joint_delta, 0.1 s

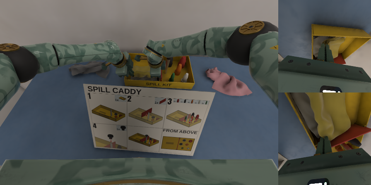R joints 90 6 -123 65 -119 71 -37, 567 -96 69, 25 -18 -95, 96 -7 26, 2. L joints 80 17 -104 66 101 -49 -35, 574 40 70, 23 -37 -90, 96 -8 28, 3. Torso joints 421. Base. Head 0 57. Camera 110 0 594, 54 0 -84, 0 -100 0

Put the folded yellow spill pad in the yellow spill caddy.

R486493502479516504477503 L487496504487514494487502
